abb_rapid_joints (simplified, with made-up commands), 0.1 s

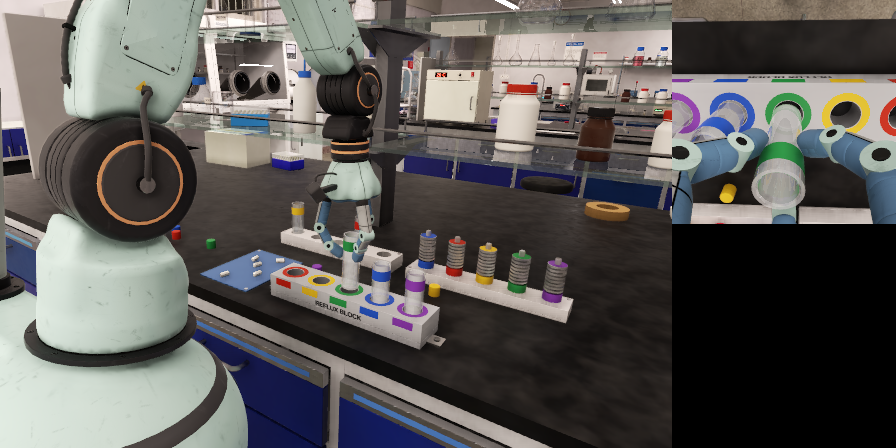R joints 11 5 134 -2 31 -68, 308 -74 933, 1 -4 -100, 52 86 -3, 23, tips 0 -21 145, 16 9 144, -17 10 144. Torso joints 260. Base. Camera -284 -436 1205, 79 53 -31, 56 -83 2
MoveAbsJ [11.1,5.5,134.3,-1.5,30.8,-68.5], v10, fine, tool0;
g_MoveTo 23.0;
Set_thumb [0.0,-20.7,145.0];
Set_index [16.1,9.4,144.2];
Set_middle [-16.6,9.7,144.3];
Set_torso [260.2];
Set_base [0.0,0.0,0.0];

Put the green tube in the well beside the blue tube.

MoveAbsJ [10.7,6.9,135.0,-2.8,28.3,-67.0], v80, fine, tool0;
g_MoveTo 8.6;
Set_thumb [0.0,-3.8,137.0];
Set_index [-2.6,-1.4,132.6];
Set_middle [1.6,-3.1,132.3];
